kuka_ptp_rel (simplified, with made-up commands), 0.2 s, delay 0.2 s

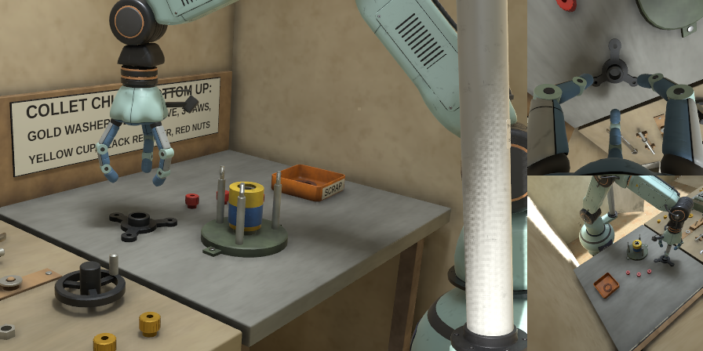R joints -22 26 81 -4 63 -99, 501 199 100, -1 0 -100, -53 85 0, 71, tips 0 -44 147, 37 22 146, -38 22 146. Torso joints 192. Base. Camera -313 936 434, 57 -77 -29, -79 -61 6

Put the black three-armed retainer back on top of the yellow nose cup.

PTP_REL {A1 0.11, A2 0.66, A3 0.37, A4 0.00, A5 -0.92, A6 -0.04}
GRIP(71.5)
